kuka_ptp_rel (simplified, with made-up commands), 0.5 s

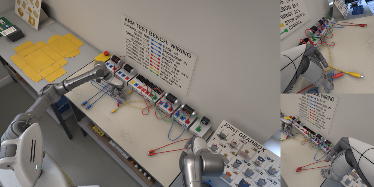R joints 72 98 -56 120 112 -52 26, 563 -330 1123, -12 32 -94, 93 37 0, 12, tips 15 31 134, 17 71 135, 7 47 80, -11 43 71. L joints 43 48 -27 86 88 -76 -17, 678 262 866, -23 -18 -96, -61 79 0, 11, tips 16 -31 122, 18 -70 124, 7 -47 80, -11 -43 71. Torso joints 682. Base. Camera 132 -455 2058, 44 42 -79, 69 -73 0

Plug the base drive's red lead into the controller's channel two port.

R: GRIP(11.9)
L: PTP_REL {A1 -0.44, A2 -0.40, A3 -0.34, A4 -0.88, A5 -0.72, A6 0.79, A7 -0.77}
